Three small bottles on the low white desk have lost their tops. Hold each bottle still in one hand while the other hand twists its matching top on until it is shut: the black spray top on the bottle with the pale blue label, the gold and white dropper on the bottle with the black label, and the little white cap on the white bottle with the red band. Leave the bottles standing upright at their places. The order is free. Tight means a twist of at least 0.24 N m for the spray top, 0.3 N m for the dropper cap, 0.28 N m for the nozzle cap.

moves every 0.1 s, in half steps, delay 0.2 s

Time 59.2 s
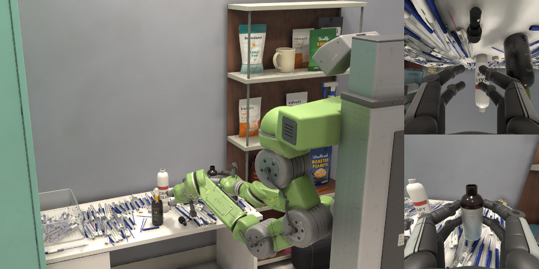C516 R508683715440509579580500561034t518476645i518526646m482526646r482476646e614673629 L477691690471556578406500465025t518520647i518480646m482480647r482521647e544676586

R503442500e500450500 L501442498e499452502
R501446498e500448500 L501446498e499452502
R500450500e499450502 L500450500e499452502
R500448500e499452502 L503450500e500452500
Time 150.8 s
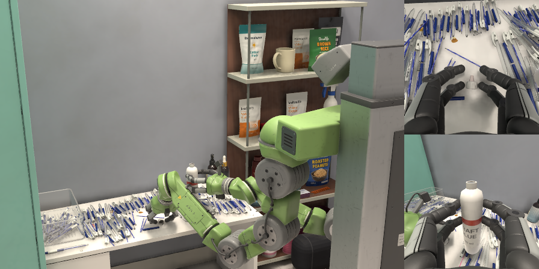C516 R490673691424509564565499576034t519476646i518526646m482525646r482476646e608687626 L459705683480575563595500530029t518523646i518478646m482478646r482522646e525693599

L500498507470500490500t500500501
L498498509463500489500t500499501i500501500
L498500509461500488500
L498500506461500488500
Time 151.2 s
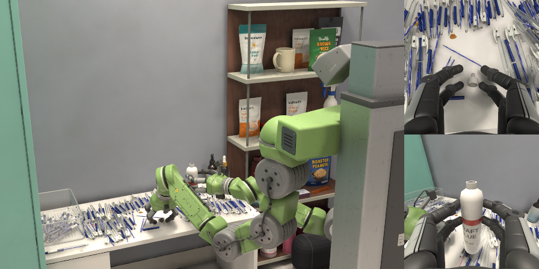C516 R490673691424509564565499576034t519476646i518526646m482525646r482476646e608687626 L459706683484584552595500530032t518524647i518476647m482477646r482523646e521689603

L498500506461500488500
L498502506463500489500
L498502509463500489500
Re500498500 L500502507461500488500e469440560
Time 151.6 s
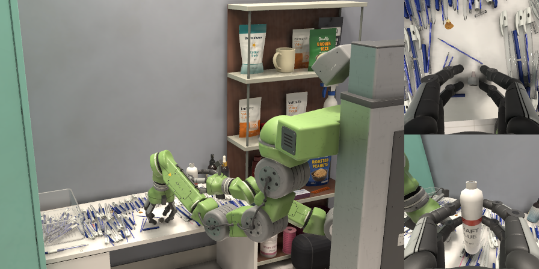C516 R490673691424509564565499576034t519476646i518526646m482525646r482476646e608687626 L459707684492596527595500530030t518523647i518477647m482477646r482523646e514678615

L501502506463500489500
L500500503476500495500
hold
hold
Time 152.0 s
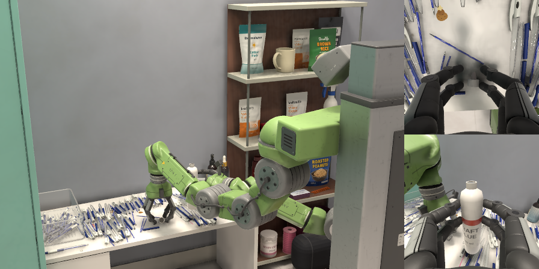C516 R490673691424509564565499576034t519476646i518526646m482525646r482476646e609687626 L458708685500600501595500530030t518523647i518477647m482477646r482523646e508666626

hold
L504498505490500497500
L504496511478502493500
L503496512472504491500
